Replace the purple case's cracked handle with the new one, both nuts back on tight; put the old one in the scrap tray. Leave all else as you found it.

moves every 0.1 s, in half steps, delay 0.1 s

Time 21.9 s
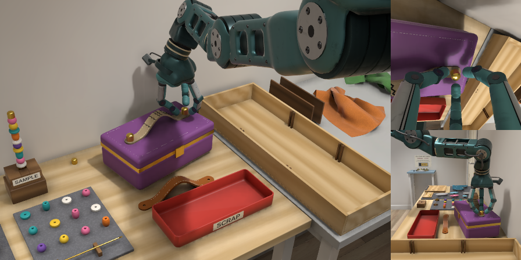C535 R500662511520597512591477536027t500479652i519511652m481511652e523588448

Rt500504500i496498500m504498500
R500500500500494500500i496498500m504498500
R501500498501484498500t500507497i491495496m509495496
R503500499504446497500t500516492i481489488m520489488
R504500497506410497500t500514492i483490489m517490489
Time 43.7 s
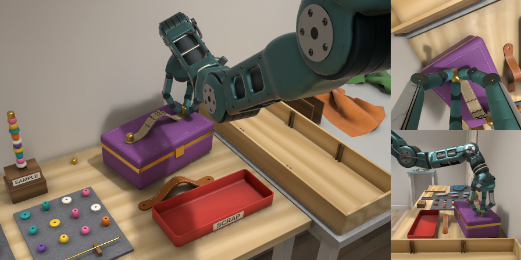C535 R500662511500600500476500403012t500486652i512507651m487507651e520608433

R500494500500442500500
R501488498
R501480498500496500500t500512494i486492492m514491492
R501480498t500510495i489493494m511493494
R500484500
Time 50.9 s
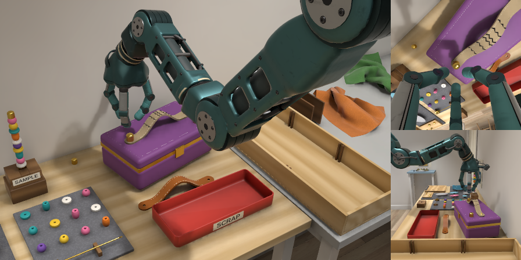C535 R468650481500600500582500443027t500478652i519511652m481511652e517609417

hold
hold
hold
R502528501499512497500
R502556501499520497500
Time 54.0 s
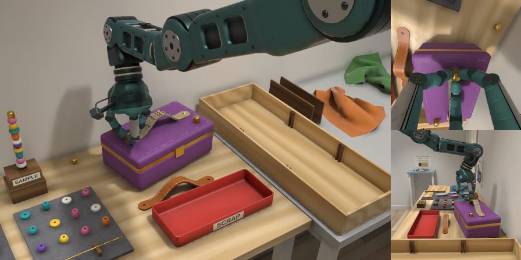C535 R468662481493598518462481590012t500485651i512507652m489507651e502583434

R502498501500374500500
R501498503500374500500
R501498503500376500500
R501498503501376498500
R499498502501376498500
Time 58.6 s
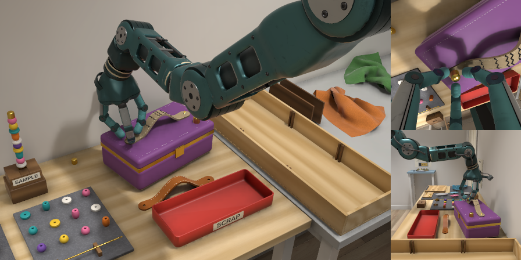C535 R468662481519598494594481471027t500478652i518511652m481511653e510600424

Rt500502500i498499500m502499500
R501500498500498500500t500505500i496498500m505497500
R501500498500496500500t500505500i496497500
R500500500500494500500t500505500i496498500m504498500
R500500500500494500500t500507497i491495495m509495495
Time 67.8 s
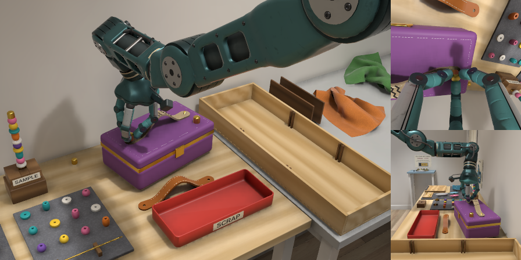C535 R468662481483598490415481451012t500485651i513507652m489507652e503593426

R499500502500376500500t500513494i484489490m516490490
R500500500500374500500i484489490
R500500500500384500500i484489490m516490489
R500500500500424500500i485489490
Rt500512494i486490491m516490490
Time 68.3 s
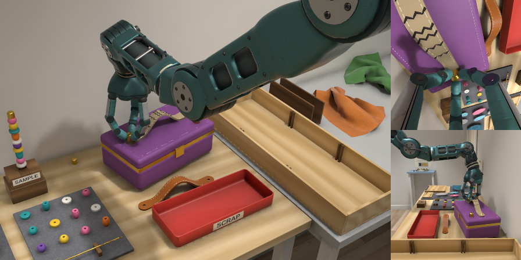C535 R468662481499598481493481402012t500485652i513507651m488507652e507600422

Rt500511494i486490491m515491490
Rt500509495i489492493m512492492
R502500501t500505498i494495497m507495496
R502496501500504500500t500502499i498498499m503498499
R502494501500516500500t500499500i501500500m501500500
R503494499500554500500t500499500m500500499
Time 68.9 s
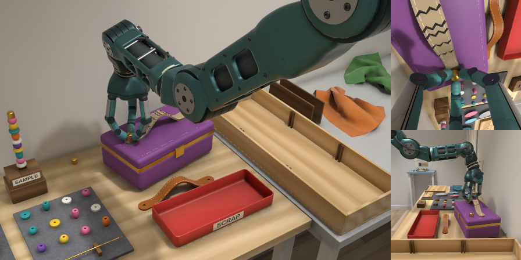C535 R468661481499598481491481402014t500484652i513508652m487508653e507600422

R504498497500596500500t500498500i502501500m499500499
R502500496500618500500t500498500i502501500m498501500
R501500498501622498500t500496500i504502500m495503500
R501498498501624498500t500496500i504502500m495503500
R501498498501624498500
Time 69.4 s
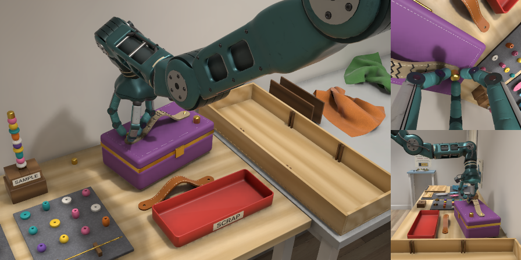C535 R468661481483598491414481453023t500479652i517510652m483510652e503594426

R501500498500622500500i502501501
R501502498500622500500
R499502497500624500500
R498502499500622500500i501500500
R498500499500624500500
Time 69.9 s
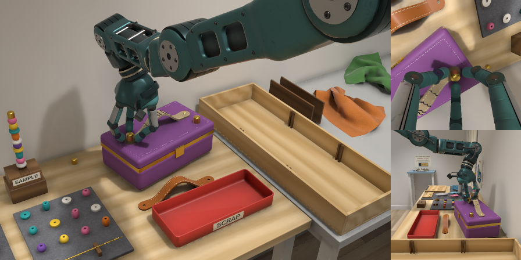C535 R468661481484598511419481555027t500478652i519511653m481511652e501584433

R500500500500622500500
R500500500500624500500
R498500499500622500500
R498500499500622500500
R497500501500624500500
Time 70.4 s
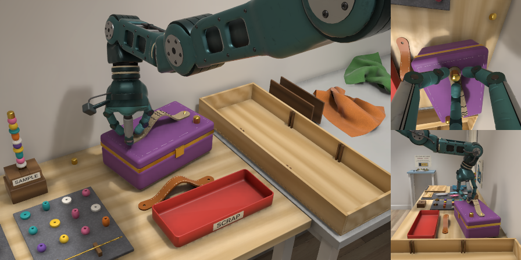C535 R468661481503598519512480597027t500478652i519511653m481511652e504587433

R499500502500624500500
R499500502500624500500
R499502502502622501500
R500502500502624501500
R500502500502622501500
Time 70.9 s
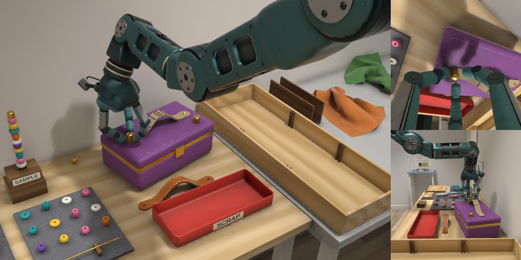C535 R468661481518598508588480543027t500478652i519511653m481511652e508594429

R499502502500616500500
R499500502500574500500
hold
R500500500502504501500
hold
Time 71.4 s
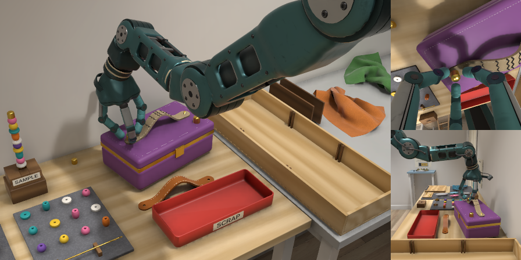C535 R468662481519598496596481480027t500478652i519511653m481511652e510600425

R501500498500500500500
Rt500502501i497499500m501499501
R501502498500496500500t500504501i496497500m503498501
R500502500500494500500t500504500m504498500
R500500500t500505500i495497500m505497500
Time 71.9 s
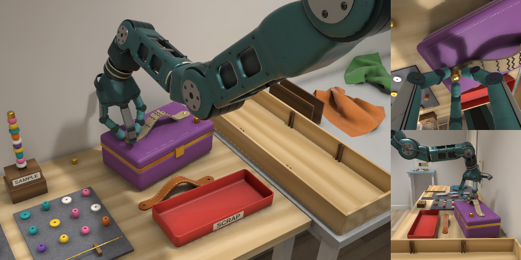C535 R468662481519598497596481482021t500482653i516509653m483510653e510600424

R500498500500496500500t500505498i495497497m506497497
R500500500500494500500t500513494i485491491m515491491
R501500498500484500500t500516491i481489487m519489487
R501498498500448500500t500516491i481489488
R501498498498408499500t500518490i478487485m521488486
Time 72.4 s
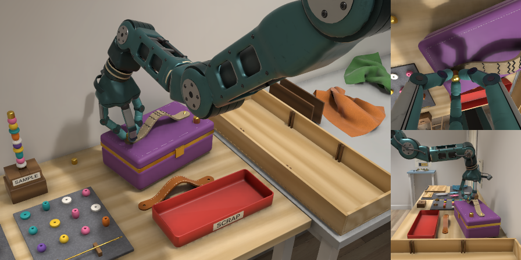C535 R468662481519598500598481499012t500485651i512507651m488507650e510599425

R501498498498388499500t500520488i476486483m523487484
R502498496500384500500t500521488i475485482m524486483
R502498496499384502500
R503498499498384499500m523487484
R503498499498384499500
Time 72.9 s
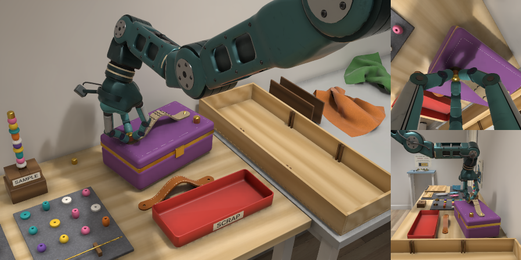C535 R468662481512598515561481577011t500486651i512507651m489507650e508593430

R503498499500384500500
R503498499499384502500t500520489i476486483m522487485
R503498499498384499500
R503498499498384499500
R502498501498382499500
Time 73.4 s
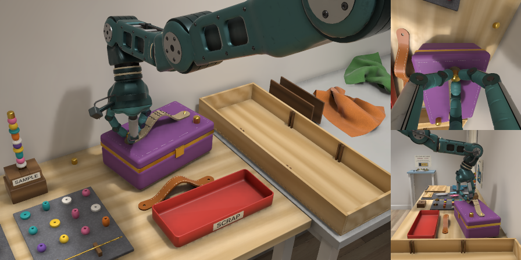C535 R468662481494598518465481592011t500486651i512507651m489507650e502584434

R502500501500384500500i477486484m521488486
R502498501500384500500
R502498501500384500500t500519489i478486485
R501500503498384499500
R501500503500384500500t500518490i479487486m520488487
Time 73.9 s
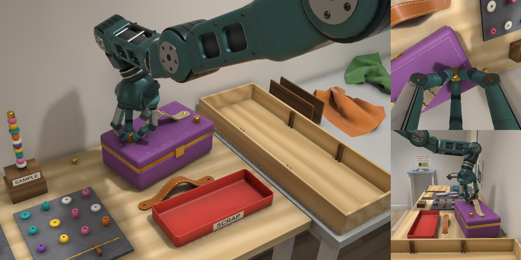C535 R468662481481598501402481506011t500486651i512507651m488507650e501588430

R499500502500382500500i479487486m519489487
R499500502500382500500i480487486
R499500502501392498500i480487486m519489488
R500500500503430499500i480487486
Rt500517490i480487486
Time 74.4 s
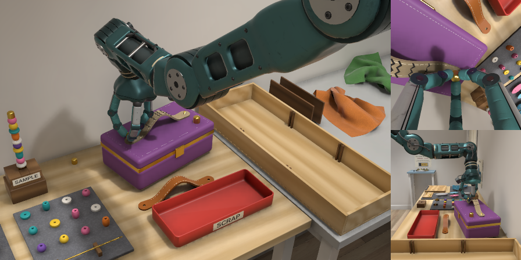C535 R468662481488598486436481426011t500486651i512507651m488507651e504596424

R502500501500496500500i481487487
hold
Ri481487487
Rt500513493i485490490m514492491
Rt500505498i495496498m505497498
R500498500t500499500i501500500m499500500
R500498500501500498500t500499500
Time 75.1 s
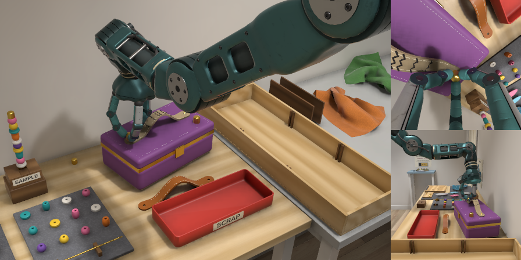C535 R468662481488598485437481425013t500485652i513507651m487507651e504597424

R501500498505500496500t500498499i501501499m499501499
R499500497508500493500t500498499i501501499m499501499
R499500497512500491500t500497500i503502500m498501500
R497500496513500489500i502501500m498501500
R497500496513500489500
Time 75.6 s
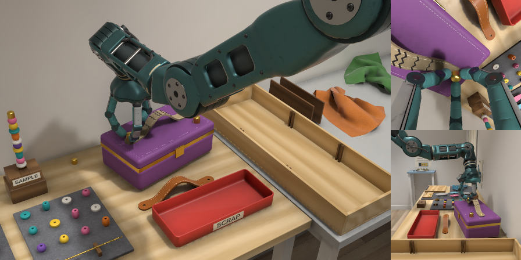C535 R469661481495600493436491424020t500481651i516509651m484509651e503598421

R496500498512500491500t500498501i501501501
R498500499509500491500t500498501i502501501m498501501
Rt500498500i503501501m498501501
Rt500498500m498501501
hold
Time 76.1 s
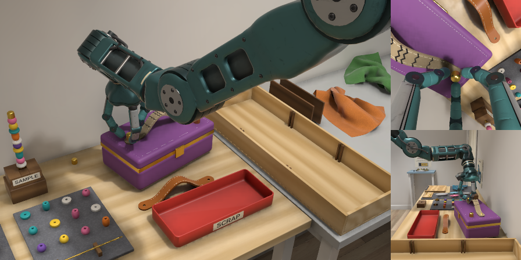C535 R468661481501600500436500423026t500479652i518511652m482510652e501599419

hold
R500500500502498501500t500502500i498499500m501499500
R500500500502496501500t500504500i497498500m503498500
R500502500500494500500t500504500
R500500500t500504500i496498500m503498500
R500500500500494500500t500502500i499499500m501499500
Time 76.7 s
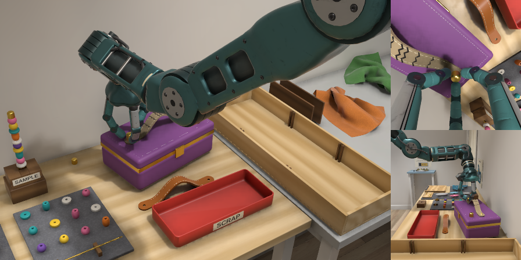C535 R468662481500600500438500421019t500482652i515509652m484509652e502599419

R500500500500486500500t500509496i489493494m511493494
R500500500500456500500t500501500i499499500m501499500
R500500500500424500500t500505498i494496497m506497497
R501498498500406500500t500514493i482490489m518490489
R501500498500404500500t500523486i471483478m528484478
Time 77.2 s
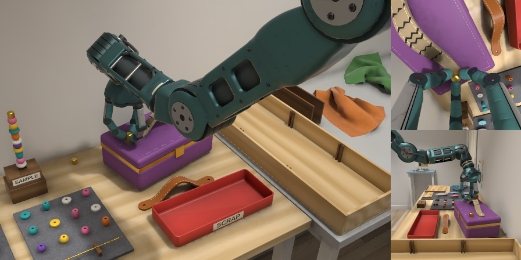C535 R468662481501600500480500402013t500485651i512507651m487507651e508606414

R502500501500404500500i473484479m527484479
R502500501500412500500t500521487i474485480m525485481
R502494501500442500500t500521488i475485481m525486482
R500488500
R500482500t500521487i474485480m526485481
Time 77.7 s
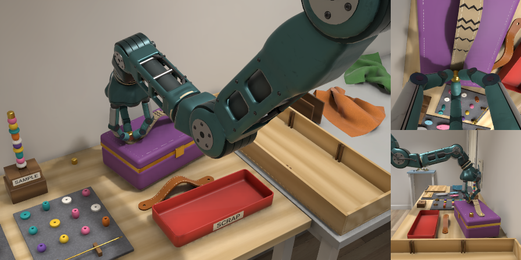C535 R468660481501600500540500408011t500486651i512507651m488507650e514611412

R500480500
R500486500
R500494500
hold
hold
R513500484500502500500
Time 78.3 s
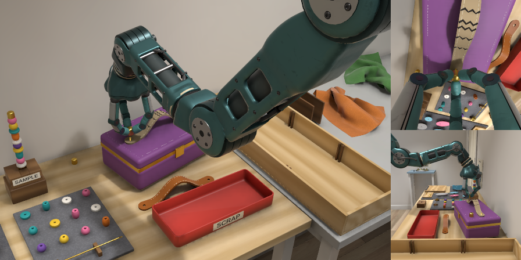C535 R468658481501600500539500408011t500486651i512507651m488507650e514610413

R529502468500506500500
R538510457500508500500
R537516459499508502500
R523526471i473484479
R510528490
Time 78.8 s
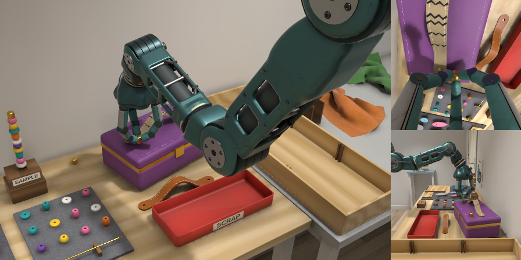C535 R475659473500600500535500406011t500486651i512507651m488507650e520616405

R500520500
hold
hold
hold
Rt500511494i486491491m514492492
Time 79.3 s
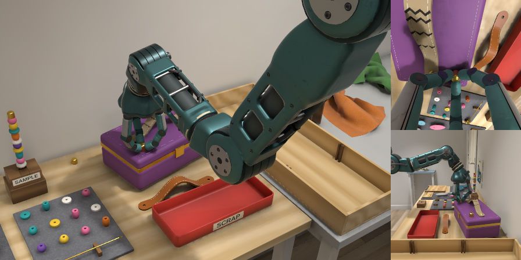C535 R476663472500600500534500406011t500486651i512507651m488507650e521617404

Rt500501500i499500500m501500500
Rt500499500i501500500m499500500
Rt500499500i501501500m499501500
Rt500498499i501501499m499501499
Ri501501500m498501500
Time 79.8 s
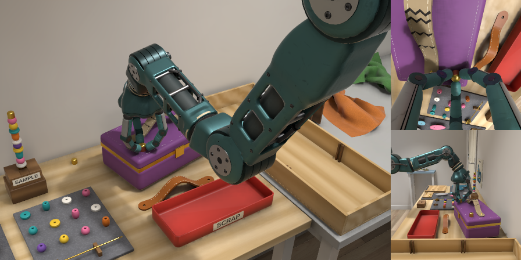C535 R476663472500600500534500406016t500484651i514508651m486508651e521617404

R500500500501502498500t500498500i501501500m498501500
R500498500t500499500
R500496500500500500500t500498500i502501500
Rt500497501i503502501m498501501
R500488500i503502501m497502501
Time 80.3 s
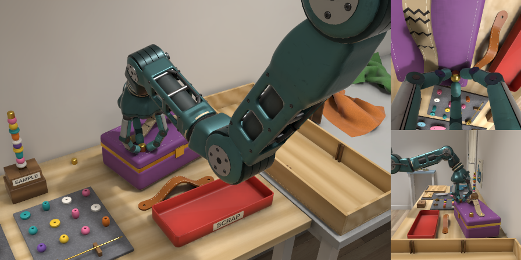C535 R476663472500600500534500406020t500481651i516509651m484509651e521617404

R500470500t500498501
R499450506500504500500t500498501i502501501m498501501
R502434517498512499500
R508440539497526496500
R513464567495544493500
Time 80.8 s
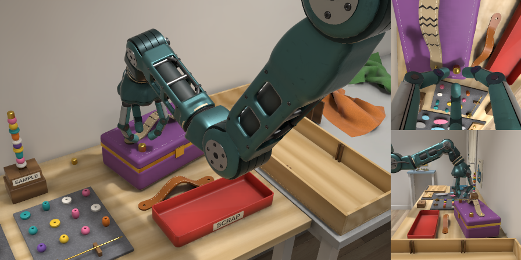C535 R476652474500600499528499404027t500478652i519511653m481511652e518613409

R519488586493558492500
R518496592496562491500
R516500582496556491500
R514500565498544492500
R511500543501530494500
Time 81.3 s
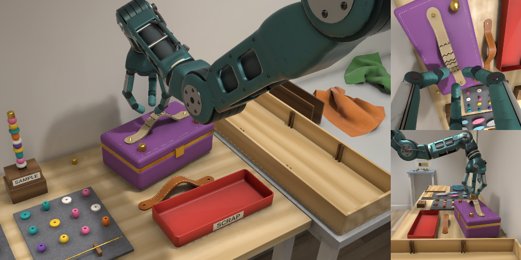C535 R481649495506600492480494402027t500478652i519511653m481511652e509596428

R505500519502514496500
R501500503
hold
hold
hold
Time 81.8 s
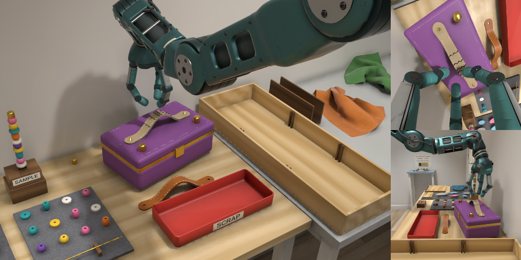C535 R481649499507599492471495405027t500478652i519511653m481511652e507592431

Rt500508500i511506500m507496500
Ri515509500
Ri514508500
hold
hold
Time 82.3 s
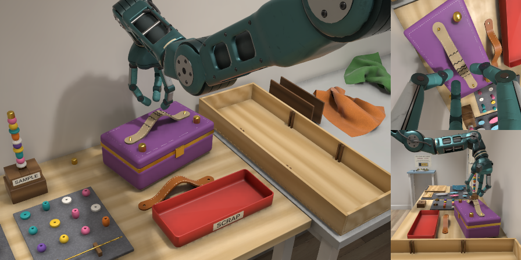C535 R481649499507599492471495404028t500486652i533519653m488507652e508592431

hold
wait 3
R500520500
R501538498
R502540496
R502528496
